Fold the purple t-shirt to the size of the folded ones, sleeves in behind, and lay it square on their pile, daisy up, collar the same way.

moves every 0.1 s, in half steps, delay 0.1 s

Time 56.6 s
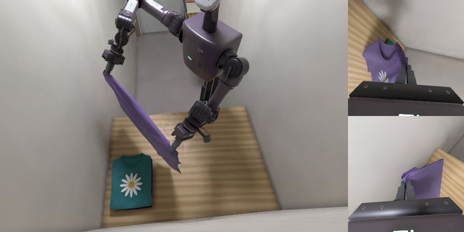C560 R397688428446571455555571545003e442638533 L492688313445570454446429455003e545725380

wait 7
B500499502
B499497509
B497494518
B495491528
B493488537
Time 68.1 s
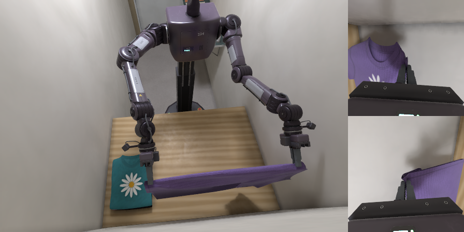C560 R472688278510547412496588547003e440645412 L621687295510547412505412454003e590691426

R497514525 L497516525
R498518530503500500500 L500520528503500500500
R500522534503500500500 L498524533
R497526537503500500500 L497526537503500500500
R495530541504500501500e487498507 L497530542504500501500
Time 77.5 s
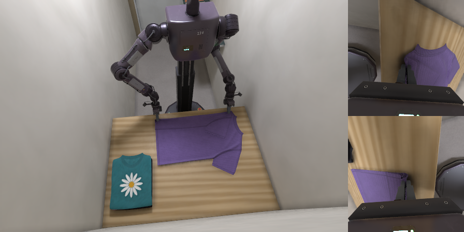C560 R457823423506587450491550586003e412697442 L606823439506586450509449414003e567727532

L500500500
hold
hold
R501496501 L501498501
R501494501500500500521 L501494501500500500521
hold
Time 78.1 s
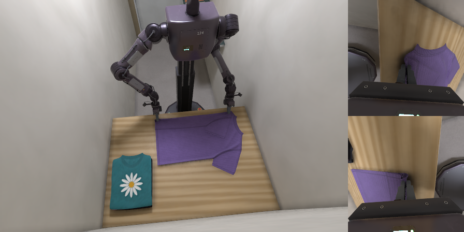C560 R457822423506587450491550586003e412697442 L606822438506586450509449414003e566727532

hold
hold
hold
hold
R501498504 L500498503
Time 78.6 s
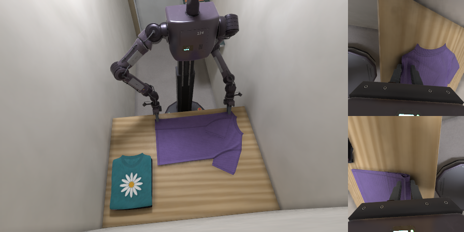C560 R457822423506587450491550586024e412697443 L606822438506586450509449414024e566727532

R500494511 L500496511
R498488518e499494499 L498490518
R498478524501504499500 L498480524501500501500
R500468523504508496526 L498470524504500501526
R500456520510514493500 L500456517508500500500
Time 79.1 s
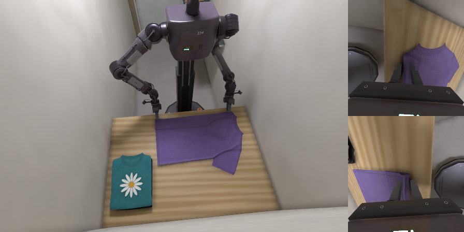C560 R456818427505587452494548587024e409694444 L605818443506587451509451413024e565724536

R501444510513522490500e456452538 L500444508513500502500
R502432493516526490500 L501432496516500502500
R503426480517528489500 L505426482516500502500
R506426469520528489500 L505428470517500503500
R506434466521528490500 L505436465517500503500
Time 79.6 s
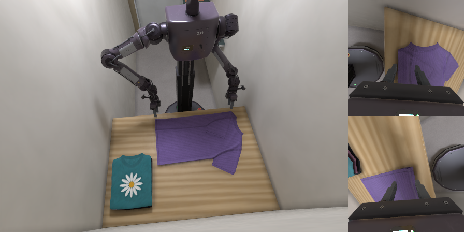C560 R457799424504593465520534592050e398678454 L605800440504593464510464407050e564725535

R505448468517530492500 L505448468516500502500e504530449
R503462475514528495500 L505464476516500502500e506526452
R502480487509518497500 L504482487e505516468
L501494499
R501498504
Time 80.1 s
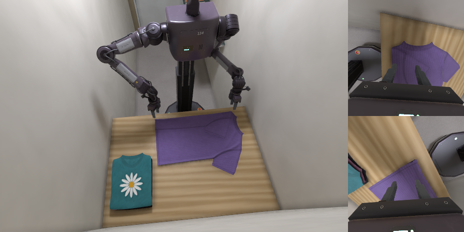C560 R457791418503597474540523589050e397674454 L606791434503596474510474404050e564730526

hold
hold
L500496492
L499490482503500500500
R501500501 L495484472
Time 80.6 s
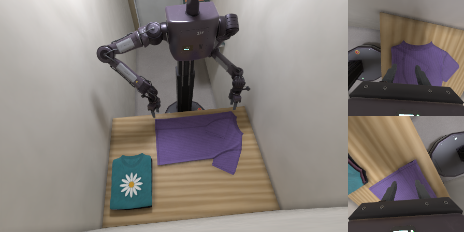C560 R457791418503597474539523589050e397674454 L606790432503597474510474404050e564731524

L492478460504500501500
L489470446506500500500
L487466435506500500500
L485466430507500502500
L484466429507500502500
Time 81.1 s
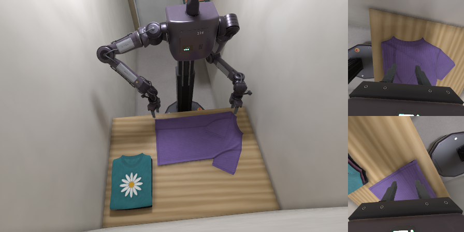C560 R457791418503597474539523589050e397674454 L602782416503598480511480403050e567736508

L484468429507500502500
L483472428507500502500
L481474426506500500500
L484476426506500500500
L484478426507500502500
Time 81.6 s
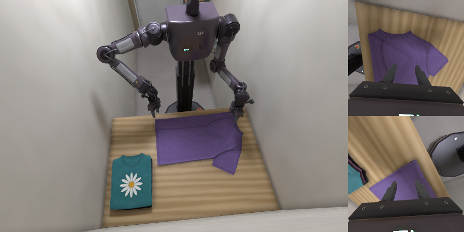C560 R457791418503597474539523589050e397674454 L597775395502599487511487402050e574737487

L481478426507500502500
L481480426507500502500
L481482426507500502500
L480482425507500502500
L481484426507500502500
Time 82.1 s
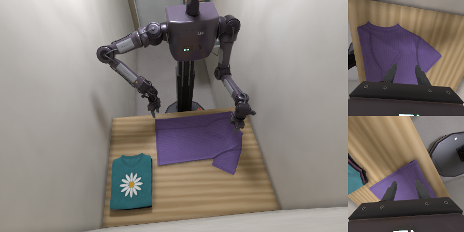C560 R457791418503597474539523589050e397674454 L591770374501600495511495401050e579731464

L484488438506500500500
L487492452503500500500
L492494469503500500500
L496494482
L499496493
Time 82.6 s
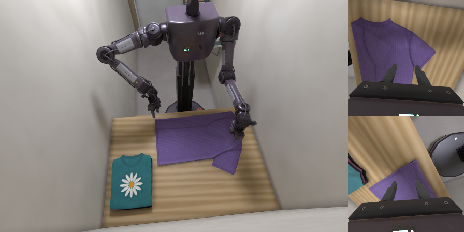C560 R457791418503597474539523589050e397674454 L588768361501600500511500401050e581723450

hold
hold
R501498499
R506496489497502500500 L501498501
R512492472492504500500
R519486451483504500500
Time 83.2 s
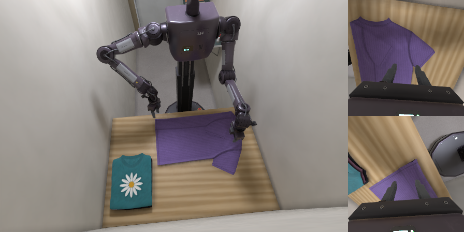C560 R458791416503596472540524588050e398674453 L588768360501600499511499401050e581723450

R526478430477508500500
R534470414473512498500e515520475
R544458399468516495500e520530475
R551446389463520494500e523532469
R555432382461526491500e527534465
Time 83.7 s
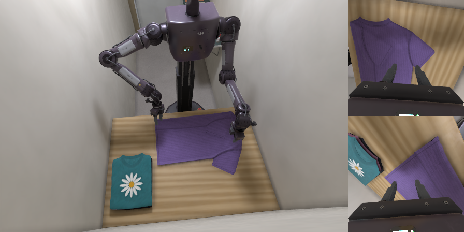C560 R467783393500586449551544575050e402680446 L588768360501600499511499401050e581723450

R558420382458534485500e533540465
R555410388459540481500e537546467
R550402396461546477500e543552470
R538398410464554471500e548554472
R522402428469562466500e551556475
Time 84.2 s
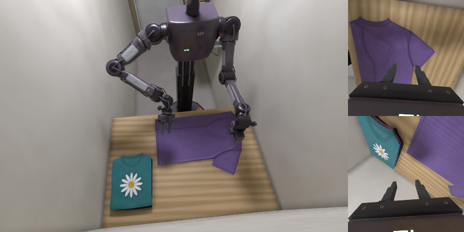C560 R481759361488563423580552531050e412693438 L588768360501600499511499401050e581723450

R508414448475568460500e555560480
R493430467484574457500
R480452488495576455500
R474474508502576453500
R474496522509572452500
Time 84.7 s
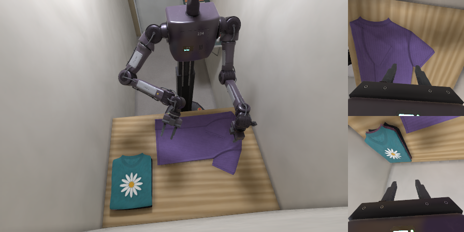C560 R480741351461563433591517462050e428710437 L588768360501600499511499401050e581723450

R476512529515566452500e558552514
R475528535519558454500e552546519
R477536536519552456500
R477542536519544459500
R474544536518540463500
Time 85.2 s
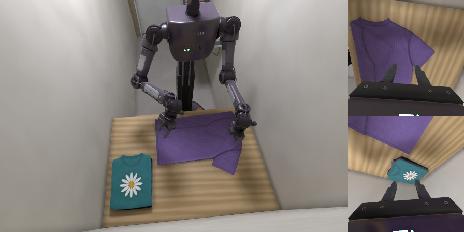C560 R474747359466589470556493418050e441723445 L588768360501600499511499401050e581723450

R473546538516536468500
R474548536516532471500e532524527
R475546538515530475500e528520523
R478542538512526478500e525518523
R481536535510522482500
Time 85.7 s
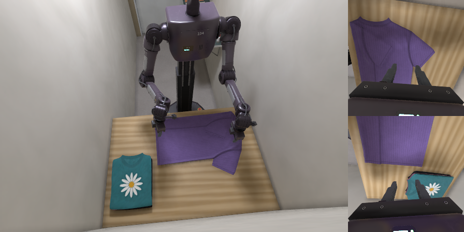C560 R466761369489599492525495403050e449731454 L588768360501600499511499401050e581723450

R485530531509518486500
R488524525509514489500
R493516518506510492500
R496508510503506497500
R500502506500502500500
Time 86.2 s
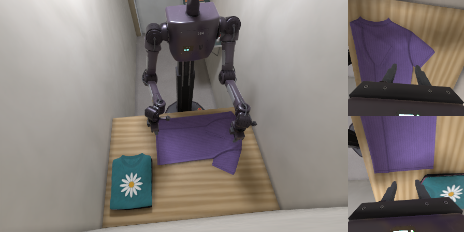C560 R463768375500600500511500401050e452733459 L588768360501600499511499401050e581723450

R500498503
hold
hold
B501500500
B506500501
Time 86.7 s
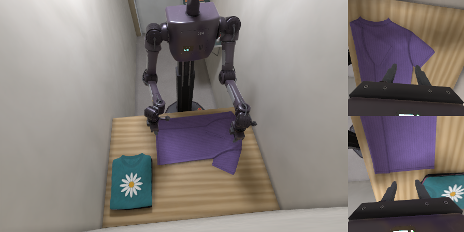C560 R463768375500600500510500401050e452733459 L588768360501600499511499401050e581723450

B515499501
B525499500
B533499500
B538499501
B541499501
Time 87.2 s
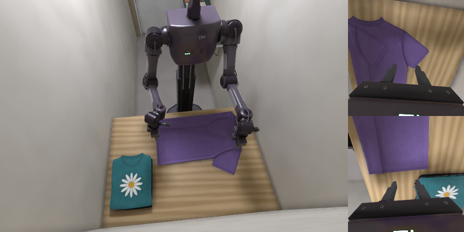C560 R465768361500600500511500401050e454733444 L590768346501600499511499401050e583722436

B541499501
B538499501
B532499501
B524500500
B515500500
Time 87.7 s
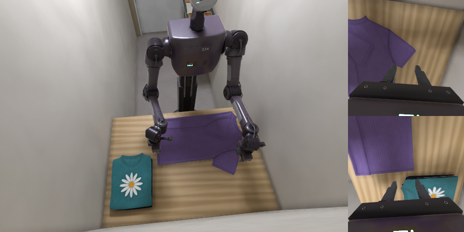C560 R467768341500600500511500401050e455733425 L592768326501600499511499401050e585723417

B506500500
hold
hold
hold
hold
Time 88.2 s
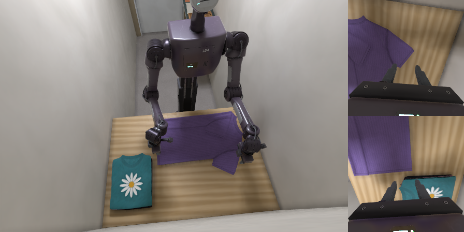C560 R467768341500600500511500401050e456733424 L592767326501600499511499401050e585723416

hold
hold
hold
hold
L500498506
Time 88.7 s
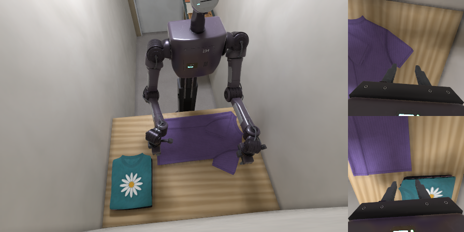C560 R467768340500600500511500401050e456733424 L593768325501600499511499401050e585723416

hold
R501506501e504506493 L501506501e502502493
R501518501e504518493 L501516501e502514493
R501530501e503530494 L501530501e503528494
R501540501e506538494 L500540503e503534494
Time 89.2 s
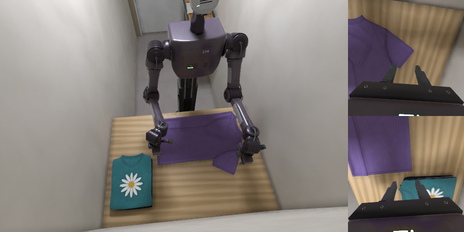C560 R467772340500600500511500401050e456737423 L593772325501600499511499401050e586727416

R500548503e509542497 L500550503e504538496
R500546503e509542497 L500548503e504538496
R500540503e504540496 L501540504e503536494
R500538503e503538494 L500536503e503536494
R500538503e503538494 L499538501e501536496
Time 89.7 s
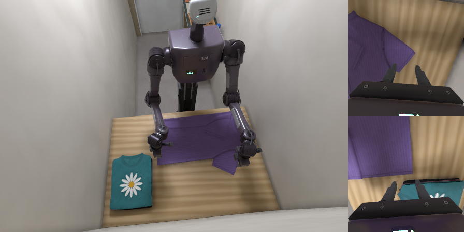C560 R467785340500600500511500401050e457749424 L593785326501600499512499401050e586738416

R500538503e503538494 L500540503e503536494
R500538503e503538494 L501538504e503536494
R501536501e503538494 L501536501e502536493
R501538501e503540494 L500536503e502536493
R500538503e503540494 L500536503e502536493
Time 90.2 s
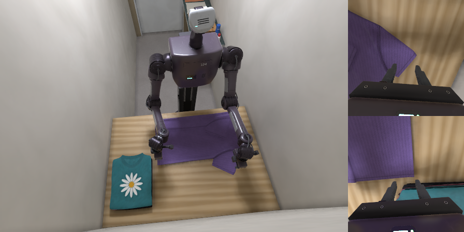C560 R467796340500600500511500401050e457760424 L593796326501600499512499401050e586749416

R500536503e503540494 L500536503e501536496
R500536503e503538494 L500536503e501536496
R500530503e500536492 L500532503e500536494
R501520501e497530491 L501520501e500530494
Re500516492 L501508501e502512493
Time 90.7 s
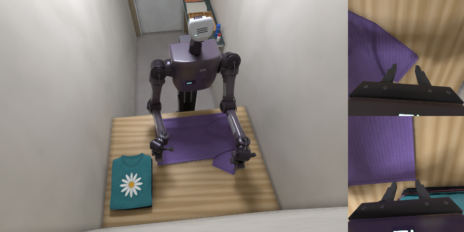C560 R467805340500600500511500401050e456770423 L593805326501600499511499401050e586760416

L500500503
R500498503
hold
hold
R500510500500500500486 L503508500500500500488
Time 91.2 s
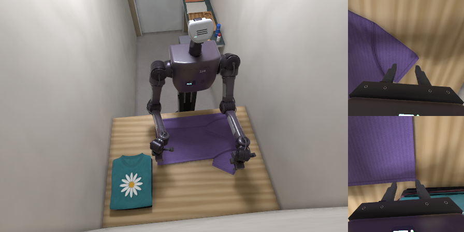C560 R467805340500600500511500401050e456771423 L593805326501600499511499401050e585760415

R500520500 L506520497
R500530500500502500500 L506532494500502500500
R501540499 L507540493
R501544499 L507542493
R500544500500502500500 L507544493500502500500
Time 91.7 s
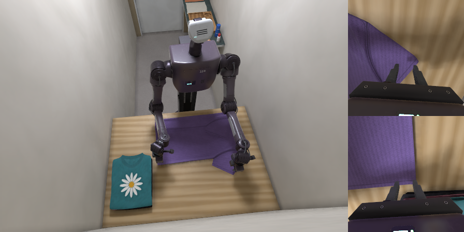C560 R467815339500600500510500401036e461772425 L594814324501600500510500401038e588759414

R500544500 L504544496
R500542500499502501500 L503542500497502500500
R500534503 L501534501
R499524504 L500524503
R500512503 L501510501500500500500
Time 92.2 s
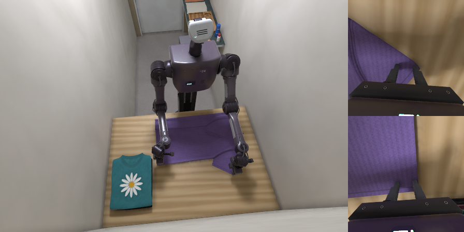C560 R467825339500600500509500400036e467773426 L595825323501600499509499400038e590758413

hold
hold
R501502501500500500495 L500504503500500500495
hold
hold
hold
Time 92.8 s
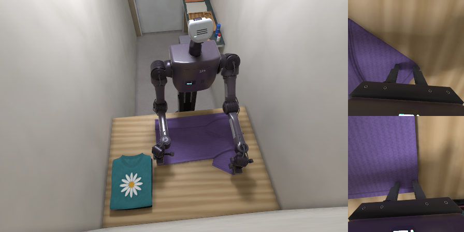C560 R467825339500600500509500400031e468773426 L595825323501600499509499400036e590757412

hold
hold
R499502501500500500496 L500504503500500500495
R500502503 L500504506
R499502504500500500495 L500504508500500500495
R498502507 L498504510
